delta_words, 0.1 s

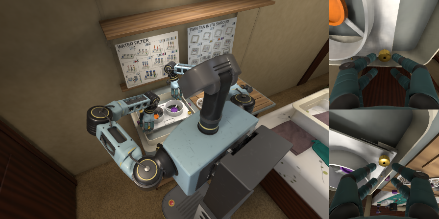R 70 740 841, 28 92 -27, 68 1 73, 30, tips 18 -23 131, 19 23 131, -19 23 131, -19 -23 131. L -163 755 584, -28 95 -13, 42 0 -91, 31, tips 19 23 131, 19 -23 131, -19 -22 131, -19 22 131. Base. Camera 828, -4 72 70, 100 6 0

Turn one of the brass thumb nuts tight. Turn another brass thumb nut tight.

R right 6 down 8 away 8 tipaway 4 ccw 33 tipleft 7 open 1t500500500i500500500m500500500r500501499 L right 2 down 2 near 3 ccw 11 open 1t500501500i500500500m500500500r500499499 B500500500
